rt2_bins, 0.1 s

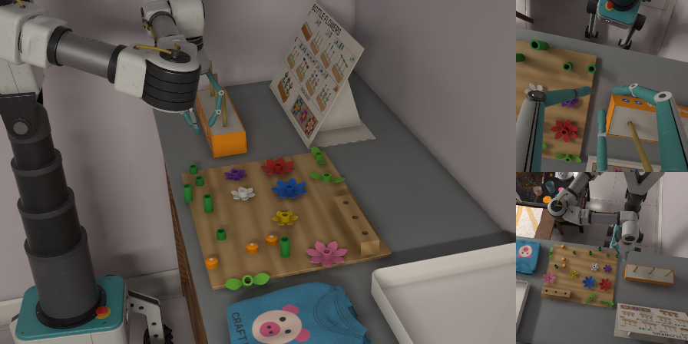R 413 2 924, 1 0 -100, 23 97 0, 41, tips 0 -27 199, 23 14 199, -24 14 200. Base. Camera 401 -1555 1709, 8 85 -52, 99 -13 -5

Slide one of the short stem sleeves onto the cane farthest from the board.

0 124 122 114 128 128 124 195 128 128 128 128 128 128 128 128 128 128 128 128
